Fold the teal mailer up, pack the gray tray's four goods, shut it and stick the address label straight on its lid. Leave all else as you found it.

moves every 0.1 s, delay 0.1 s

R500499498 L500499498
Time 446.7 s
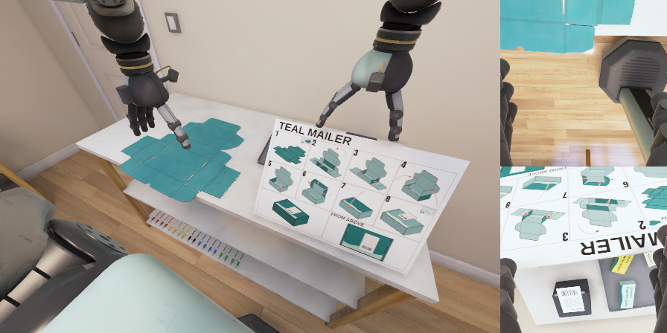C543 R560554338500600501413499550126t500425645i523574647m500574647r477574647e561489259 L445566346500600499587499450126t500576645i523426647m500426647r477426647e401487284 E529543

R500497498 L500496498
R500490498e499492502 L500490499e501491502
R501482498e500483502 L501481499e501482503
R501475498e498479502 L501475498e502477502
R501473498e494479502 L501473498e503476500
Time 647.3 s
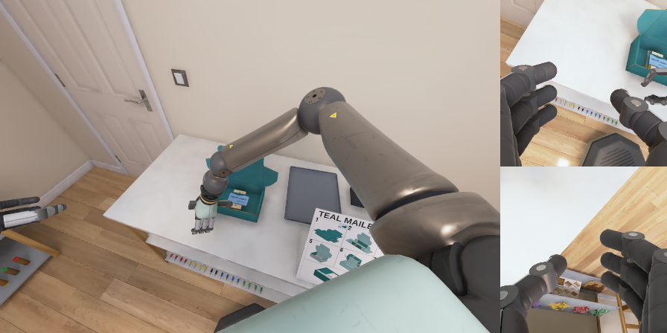C547 R451664328462591486533500406031t500475645i523524646m500524647r477524646e540553336 L380596302514569571599484496050t500535645i523467647m500467647r477467647e359562182 E480547

B519543430
B519545426
B520547423
B520547424
B520545427
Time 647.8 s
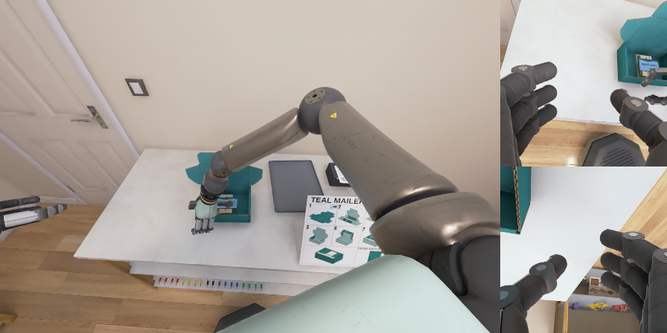C547 R452664328462591486533500406031t500475645i523524646m500524647r477524646e541553336 L381596302514569571599484496050t500535645i523467647m500467647r477467647e359562183 E480547

B518542432
B516539437
B514533445
B512528454
B508521466
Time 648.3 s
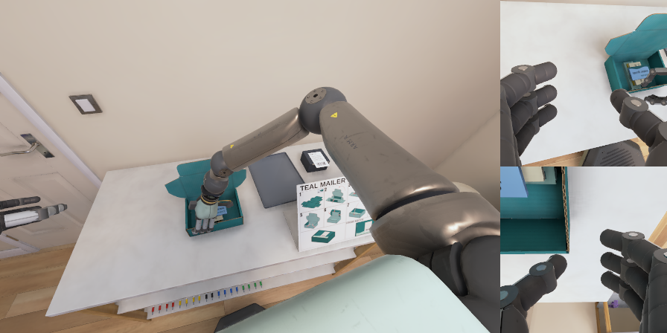C547 R452664328462591486533500406031t500475645i523524646m500524647r477524646e542552336 L381596302514569571599484496050t500535645i523467647m500467647r477467647e362562180 E480547

L503498499 B505514478
B502506490
hold
hold
hold
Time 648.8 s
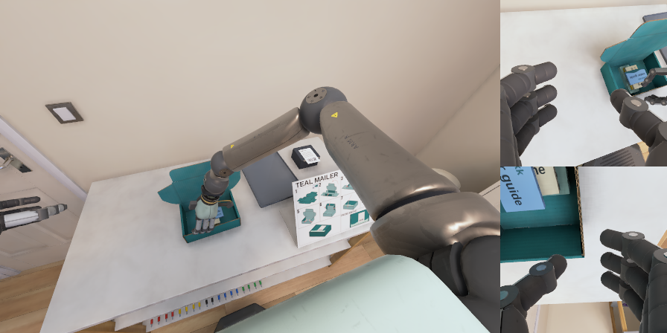C547 R452664328462591486533500406031t500475645i523524646m500524647r477524646e541552337 L381596302514569571599484496050t500535645i523467647m500467647r477467647e364562178 E480547

hold
hold
hold
hold
hold
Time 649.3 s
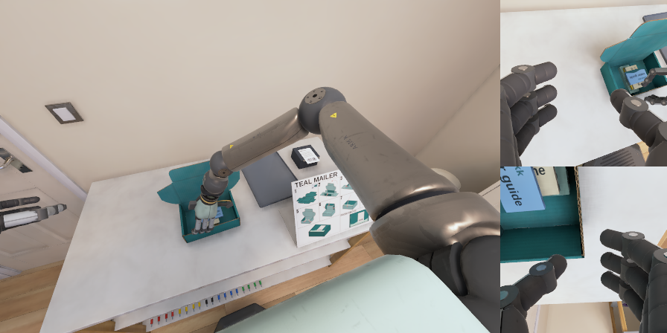C547 R452664328462591486533500406031t500475645i523524646m500524647r477524646e540553337 L381596302514569571599484496050t500535645i523467647m500467647r477467647e363562178 E480547

hold
R501509498 L498499503496489488500i500499500m500499500
R500517498 L494500507493479477500t500501500
R501514498 L493501510491475472500
L494500510491474472500i500499500m500499500r500499500
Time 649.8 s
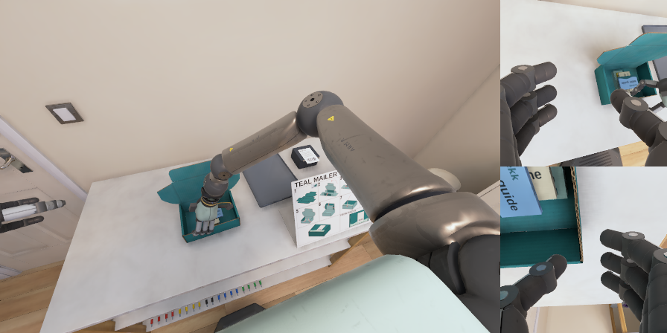C547 R451668328462591486534500406031t500475645i523524646m500524647r477524646e539556337 L379596304515571569591463518051t500535645i523467647m500466647r477467647e361558182 E480547

L496500510491475473500
L497500511491475472500t500501500i500499500m500499500
L499502512491474472500i500499500r500499500
L500502514491475473500t500501500m500499500r500499500
L502503515490475473500i500499500
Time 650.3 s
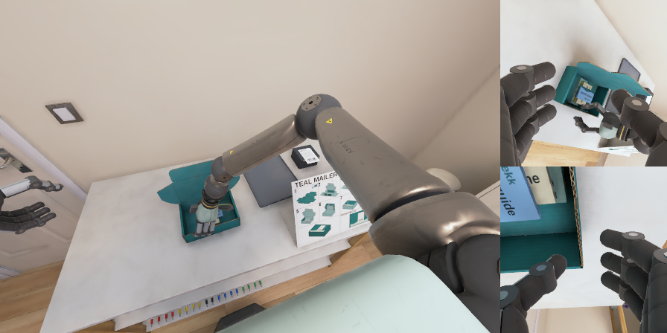C547 R452669327462591486533500406031t500475645i523524646m500524647r477524646e539556337 L377598311521573565543434561053t500536645i523466647m500466647r477466647e359550190 E480547

L503504515489475472500t500501500i500499500m500499500r500499500
L505505516489476472500r500499500
R501499499 L506505516489476473500t500502500i500499500m500499500r500498500
L507506516489475473500i500499500m500499500
L508507517488476473500i500498500
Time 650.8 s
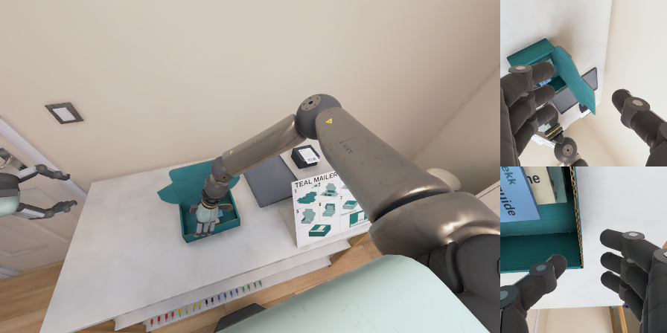C547 R452669327462591486533500406031t500475645i523524646m500524647r477524646e539556336 L378601320530574561476445580055t500537645i523465647m500465646r477465647e357544200 E480547

L510508517487477472500m500499500
L511508516487477472500t500501500m500499500r500499500
L512510516486477472500
L512510516486477472500t500501500i500499500m500498500r500499500
L513511515485477472500m500499500e500500521
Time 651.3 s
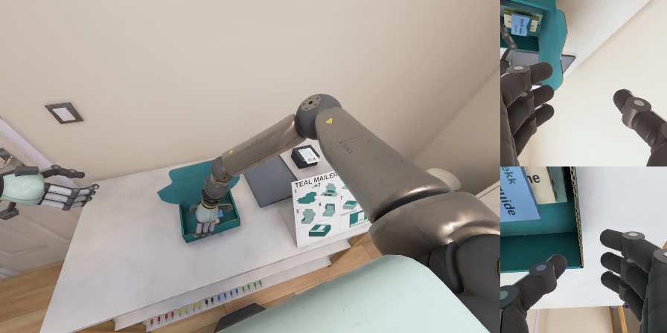C547 R452669327462591486533500406031t500475645i523524646m500524647r477524646e539556336 L384606329542570557425492565057t500538645i523463646m500464646r477463647e357543212 E480547

L513511514484478473500t500501500i500499500m500499500r500499500
L513512514483479473500m500499500
L513514513483480472500t500501500i500499500r500499500
L514514512483480472500t500501500
L514514511482479472500t500502500i500499500m500499500r500499500
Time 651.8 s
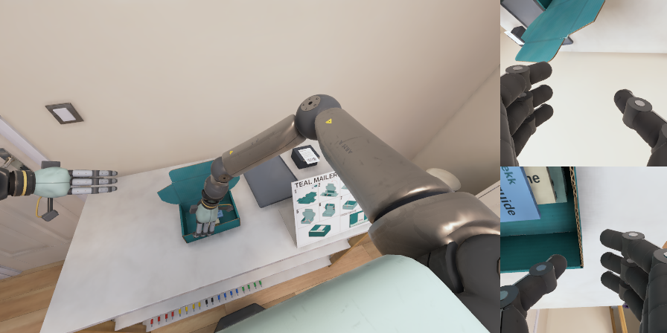C547 R452669327462591486533500406031t500475645i523524646m500524647r477524646e539556336 L390614337554563555417550525058t500539645i523463646m500463646r477463647e357547221 E480547

L513514510481480473500
L513515509481481473500i500499500m500499500r500499500
L513516509481482473500m500499500r500499500
L512518508480482473500i500499500
L512518507480483473500m500499500r500499500e504520512
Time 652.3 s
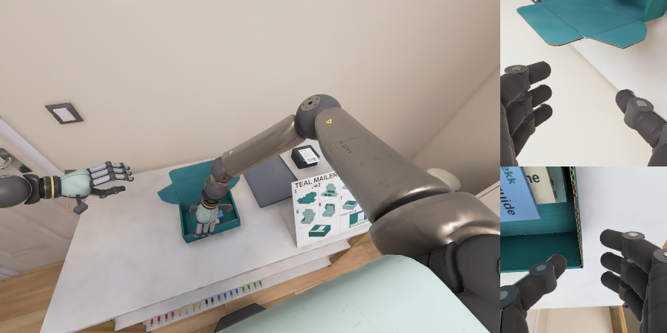C547 R452669327462591486533500406031t500475645i523524646m500524647r477524646e539556336 L397623343564553555453584474061t500540645i523462646m500462646r477462646e358557228 E480547

L512518505479483472500t500501500i500499500m500499500r500499500e504520511
L512518505479483472500i500499500
L510516505480484474500r500499500
L507510502488490484500
L503502500
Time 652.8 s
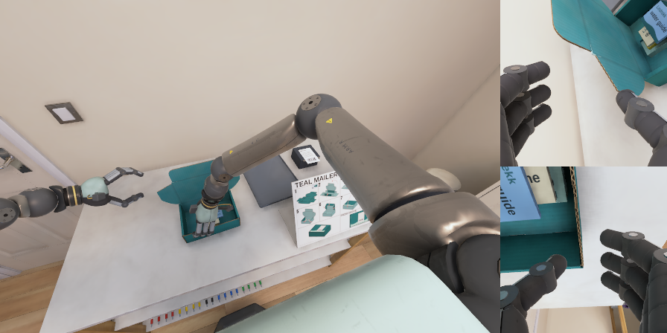C547 R452669327462591486533500406031t500475645i523524646m500524647r477524646e539556336 L403632346571541557508576435062t500541645i523461646m500461646r477461646e360567231 E480547

hold
L502499499500500500500
hold
R501501499t500502500i500499500m500498500r500499500 L504500501500499499500
R501507499t500503499m500499500 L520506510501494492500
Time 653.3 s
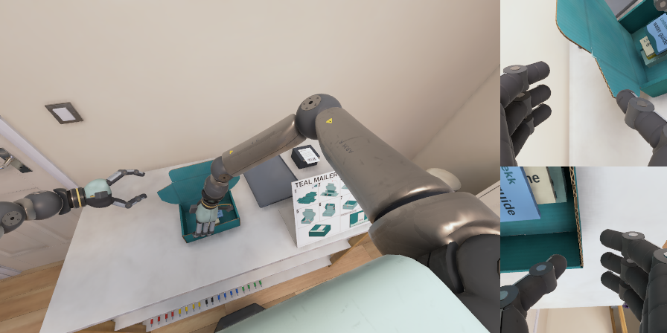C547 R451669327462591486533500406031t500475645i523524646m500524647r477524646e539556336 L404633346571540558511575435062t500541645i523461646m500461646r477461646e360568231 E480547

R501514499t500507498i500497499m500497499r500497499 L536513519503490484500t500498500i500502500m500502500r500502500
R501518499t500503500i500498500m500498500r500498500 L542517521505491485500t500497500i500501500m500501500r500501500
R501518499500499501500t500504500i500496500m500496500r500496500 L538515518506495490500t500493500i500504500m500504500r500504500
R501518498t500503501i500496501m500496501 L532513512506500495500t500498500i500503500m500503500r500503500e515523519
R501516499t500504500i500496500m500496500r500496500 L524510507506503500500t500496500i500505500m500505500r500505500e512513518
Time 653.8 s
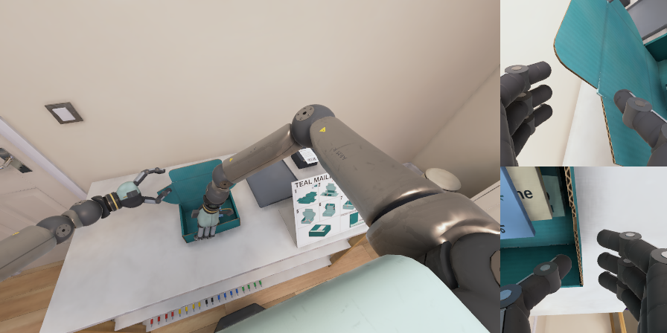C547 R451679327461591486534500406022t500480645i523520646m500520647r477520646e537563335 L422640356571520568533575443055t500537645i523463646m500464646r477463646e367584237 E480547

R500510498t500504500i500495500m500495500r500496500 L521508505506504503500t500496500i500501500m500505500r500505500e510510516
Rt500505500i500495500m500495500r500496500 L519508503508504505500i500501500m500501500r500501500e510510516
Ri500495500m500495500r500496500 L513504501512504510500t500491499i500505500m500504500r500504500
Rt500504500i500495500m500495500r500496500 L509500498517505515500t500490498i500506499m500504499r500504499
Rt500499500i500495500m500495500r500496500 L506499496519505517500t500487497i500508499m500506499r500506499
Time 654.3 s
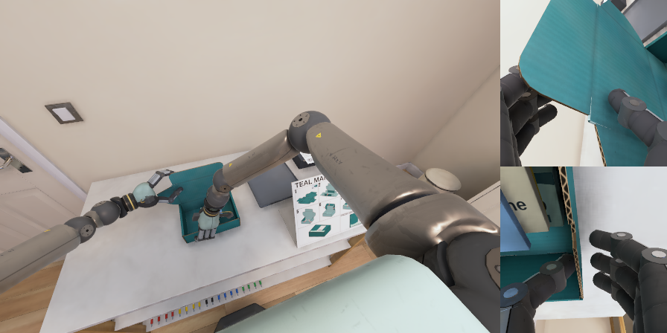C547 R451681326461591486534500406010t500485645i523513647m500513647r477514646e536565334 L430644357573517566517589457044t500531644i523467646m500469646r477468646e370586243 E480547

R502499499t500499500i500495500m500495500r500496500 L506499495519504517500t500488497i500507499m500506499r500506499
Ri500495500m500495500r500496500 L505499495519504517500t500485496i500510499m500508499r500508499
Ri500495500m500495500r500496501 L504499496520504518500i500511498
Ri500495500m500495500r500496500 L503501497520504518500t500486496i500512498m500505499r500506499
Rr500495500 L503502497520504519500t500487497i500513499m500504500r500505500
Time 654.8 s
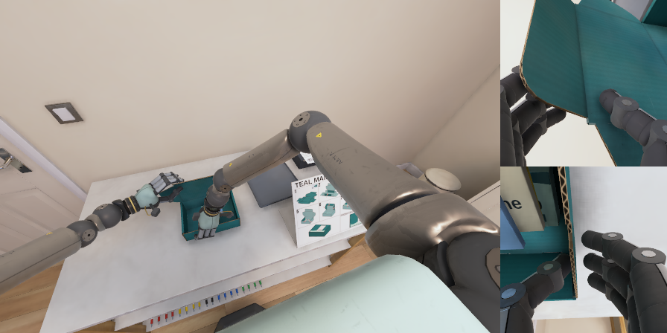C547 R451681327461591486534500406007t500481646i523506647m500506647r477509647e536565335 L432644355574517565486599490027t500522643i523469646m500478645r477478645e369585243 E480547

Rt500504498i500499499m500499499r500499499 L503503497520504519500i500513499m500504500r500504500e502497509
Rt500509496i500498498m500498498r500498498 L503504497519504517500t500491498m500504500r500504500
Rt500515494i500495497m500495497r500496497 L503505498517504516500t500491498i500513498m500505500r500504500
Rt500518492i500494497m500494497r500494497 L503505498516504515500m500505499r500504499
Rt500516494 L502506498516504514500t500494498i500513497m500505499r500504499
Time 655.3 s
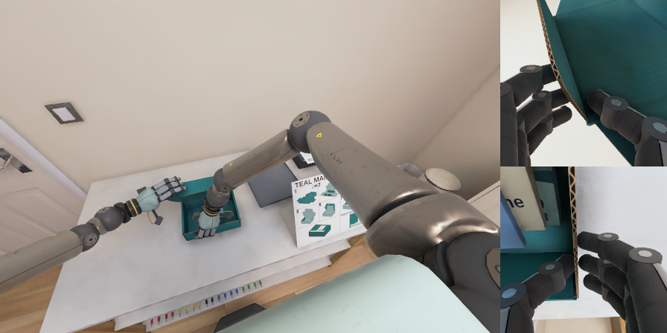C547 R451681327461591486534500406000t500486644i523503645m500502645r477504644e536565335 L433646353573517566458588524009t500511640i523475647m500484645r477483645e369583245 E480547

Rt500514494m500495498 L501506498515504514500t500495499i500513497m500505499r500505499
Ri500494498 L501508498516504516500
L500507498515503515500t500497500i500512497r500503500
Ri500493497 L500504498502500503500m500505499r500502500
L500499500490498492500t500498500i500510498e501500502
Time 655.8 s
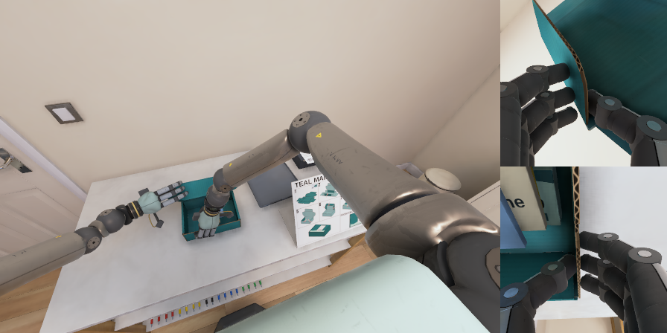C547 R451681327461591486534500406000t500486644i523503645m500502645r477502643e536565335 L433648353573517566444571544004t500507640i523480646m500485645r477488644e370583246 E480547

L500499500490498492500i500508499m500505500r500501501
Lt500500501i500505499m500503500r500499501
L501501498t500502501i500504499m500502500r500498501
Lt500504502i500503500m500501500r500497501
Lt500505502i500502500m500500501
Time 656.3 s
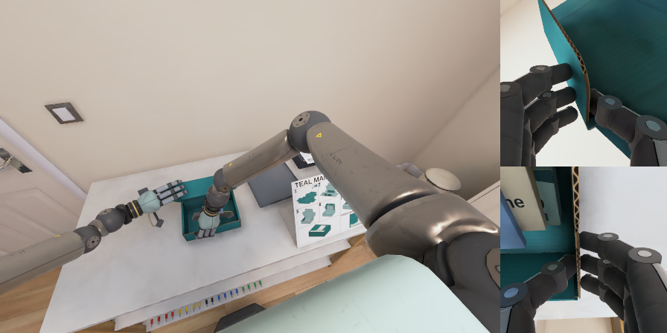C547 R451681327461591486534500406000t500486644i523503645m500502645r477502643e536565335 L433647353574517566449578537005t500509641i523481647m500486646r477488645e370583246 E480547

L501501499498499499500t500505502i500504499m500499500r500498501
L501499500492498493500t500505502i500503499m500499500r500498501
Rt500509496i500495498m500496498r500499500 L501496500485497487500t500506502m500498500r500497501
Rt500503499i500498499m500499499 L500495500482496484500t500509502i500498500m500494501r500494501
Rt500499500i500501500m500501500r500501500 L500494501481495483500t500505502i500501500m500498501r500497501
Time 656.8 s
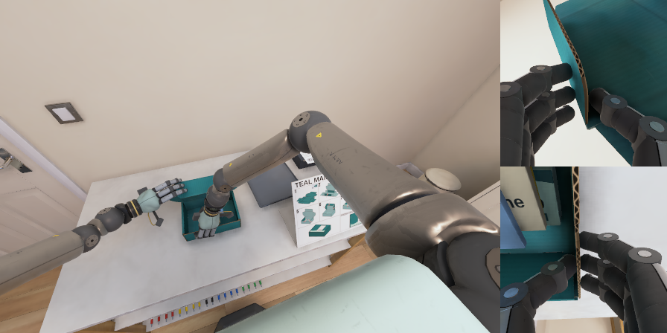C547 R451681327461591486534500406000t500486644i523503645m500503645r477502644e536565335 L433646354574517566461590520015t500516644i523481647m500483646r477484646e369583245 E480547

L500494502481496484500t500507501i500498500m500495501r500495501
R501499499 L500493502482496485500t500503500i500501499m500499500r500499500
L497494499485496486500t500505500i500497500m500496500r500496500
R501497499t500500499i500502500m500502500r500502500 L491494495487497488500t500501500i500500499m500500499r500500499e497498495
R501486499t500496499i500505500m500506500r500506500 L479490488491498493500t500504500i500497500m500496500r500496500e492491489
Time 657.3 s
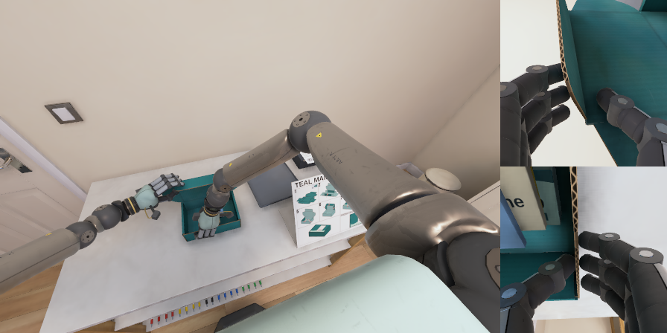C547 R451681326461591486534500406002t500484644i523505646m500504645r477503644e536565335 L430643353574517565488598488026t500523645i523478647m500479647r477479647e368583242 E480547

R503474501t500498499i500504500m500505500r500506501 L468483484496499497500t500501500i500499500m500499500r500499500e488485482
R514472508500502501500t500495500i500507500m500507500r500508501 L462478482498499504500t500504500i500496500m500495500r500495500e485476479
R526476515500503502500t500497501i500508501m500508501r500507502 L461476484499501512500t500501500i500499500m500499500r500498500e484466480
R538482523499503502500t500494501i500510501m500511501r500510502 L468480488502505520500t500504500i500497500m500496500r500496500
R545486527499504503500t500496501i500507501m500508501r500507502 L477487493505510524500t500501500i500499500m500499500r500499500
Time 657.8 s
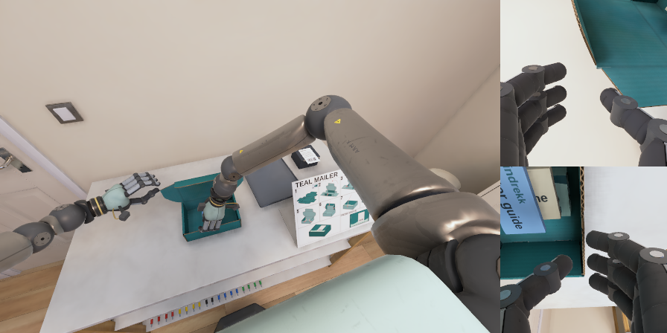C547 R461668333459590487531500405017t500479644i523514646m500514646r477514645e550556338 L411634346571530564474595485032t500525645i523475647m500476647r477476647e361569232 E480547

R548488529499505503500t500493501i500508501m500508501r500508502e557502498 L487496498508515525500t500505500i500496500m500496500r500496500
R547489528499504503500t500496500i500504500m500504500 L496505501511519524500t500501500i500499500m500499500r500499500
R547489528499504503500t500494500i500506500m500506500r500507500 L499509501512521524500t500504500i500497500m500496500r500496500
R544487529499504504500t500497500i500503500m500503500r500503500 L500509501512522524500t500501500i500499500m500499500r500499500
R538484533499505504500t500495500i500505500m500505500r500505499 L501509501512522524500t500502500i500498500m500498500r500498500
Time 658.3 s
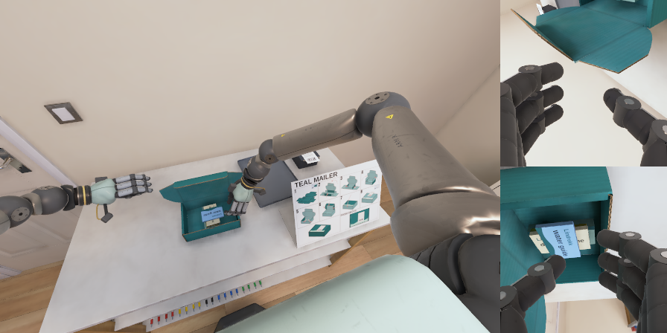C547 R486662348452587489523501403033t500472645i523523647m500523646r477523647e578554334 L406637345572551547435573520040t500529645i523472647m500472647r477472647e361558240 E480547

R530480539499505503500t500497500r500503500 L501509501512522524500i500499500
R517476543499505503500i500504500m500504500r500504500 L501509501512522524500
R506474547500506504500e496490501 L501509501513522524500r500501500e510489520
R501474547500505503500 L500509500513522524500r500501500e508493516
R499474543499505503500t500501500 L500510499512521524500t500499500i500501500m500501500e508493515
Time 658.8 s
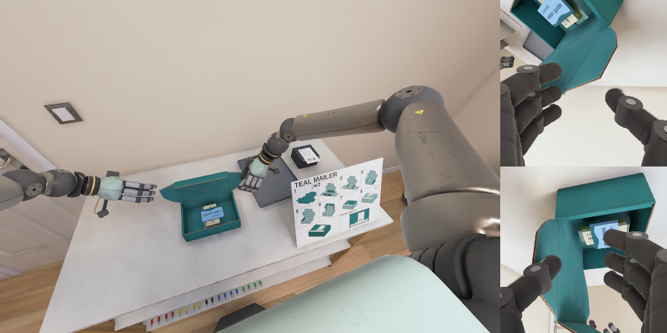C547 R494650372446584493513500401040t500470645i523527647m500527646r477527647e583549332 L406643346561571534429532563041t500530645i523471647m500471647r477472647e366550251 E480547

R499483527 L501509499512522525500e507493514
R500494508 L502508499512521523500e507497511
L503504500507513514500
L502501499
hold
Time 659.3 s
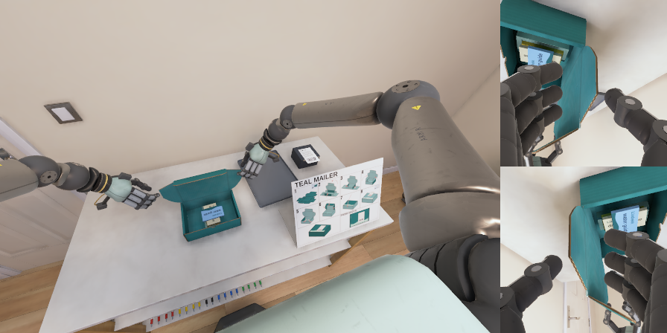C547 R494645379444583494510500401039t500470645i523527647m500527646r477527647e581548333 L406646346546583531445500583040t500529645i523472647m500472647r477472647e368547255 E480547

hold
hold
hold
R500499499
hold
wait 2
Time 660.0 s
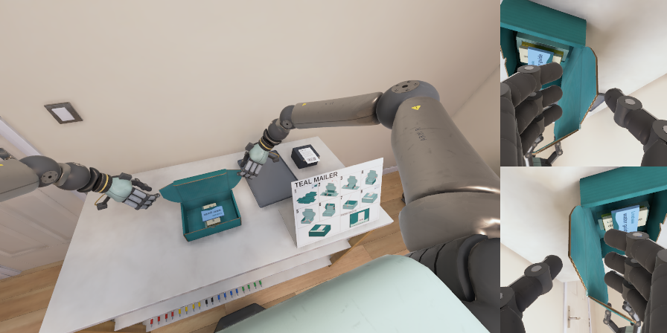C547 R494645379444583494510500401039t500470645i523527647m500527646r477527647e581548333 L406647346546583531444500583040t500529645i523472647m500472647r477472647e368547255 E480547

R497505498t500503500i500498500m500498500r500498500 L504504502500501500500t500498500r500501500
R495510498500499500500m500499500 L508509505500503500500t500495499i500502500m500502500r500503500
R494512499499498500500t500501500r500499500 L510512506499503500500t500498500r500502500
R494512499t500503500i500496500m500497500r500496500 L509512506499503500500t500495500i500505500m500505500r500505500
R494512498499499500500t500505500i500495500m500496500r500495500 L509512506499503500500t500495500i500505500m500505500r500505500
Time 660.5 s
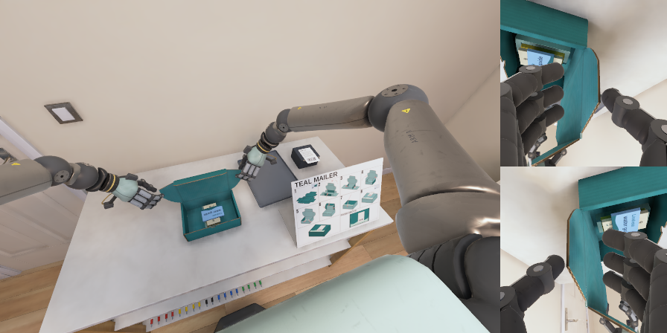C547 R491651379445583492512499401036t500473645i523525647m500526646r477525647e577551334 L410651349548583528448501585034t500526645i523474647m500474647r477475647e371550260 E480547

R494511497499499500500i500495500m500496500r500495500 L509512505499503500500t500495500i500505500m500505500r500505500
R495510498499499500500t500504500i500495500m500496500r500495500 L509510505500502499500t500495500i500505500m500505500r500505500
R495509498t500504500i500495500m500496500r500495500 L508509505500501499500t500495500i500505500m500505500r500505500
R496507497500501499500t500504500i500495500m500496500r500495500 L506506503500500500500t500495500i500505500m500505500r500505500
R498504496500504499500t500504500i500495500m500496500r500495500 L505504499499497500500t500495500i500505500m500505500r500506500
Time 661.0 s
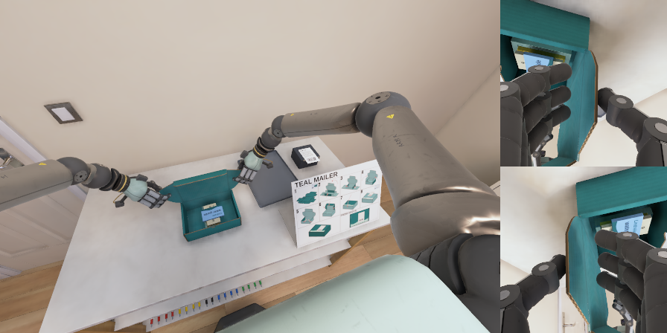C547 R488656378445583490513497401024t500479645i523518647m500520646r477518647e573555335 L414657352550583525451503587020t500519645i523482647m500482647r477482647e376554266 E480547

R500500496500505500500t500504500i500495500m500496500r500495500 L503501496500495500500t500495500i500505500m500505500r500505500
R501499495500506500500t500504500i500495500m500496500r500495500 L503499495500494501500t500498499i500501499m500501499r500501499
R501498495500507500500t500504500i500495500m500496500r500495500 L502498496500494501500t500494498i500502499m500502499r500502499
R500499494500508500500t500504500i500495500m500496500r500495500 L503499496500492500500t500492496i500503498m500503498r500503498
R499500492500514500500t500499500i500495500m500496500r500495500 L505500494500486499500t500488495i500505498m500505498r500505498
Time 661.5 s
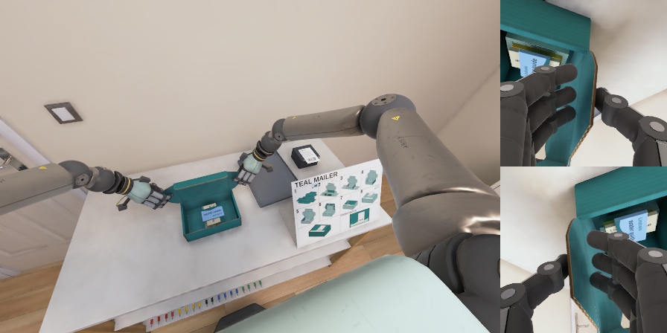C547 R488657377445583497500497400013t500483645i523511647m500514646r477511647e577556334 L415658351546584530441503581010t500514644i523486646m500486646r477487646e373555262 E480547

R498499488499521500500i500495500m500496500r500495500 L508499491500479499500t500492496i500503499m500503499r500503499
R498499485499524500500i500495500m500496500r500500499 L511498490500476499500t500493497i500502499m500502499r500504499
R497498485499524500500m500496501 L512499490499475499500i500501500m500501500
R496499486498524502500m500496501e507504497 L512499492499475497500t500493497i500502500m500502500r500506498
R495500487496524503500m500495500 L512500494499476495500
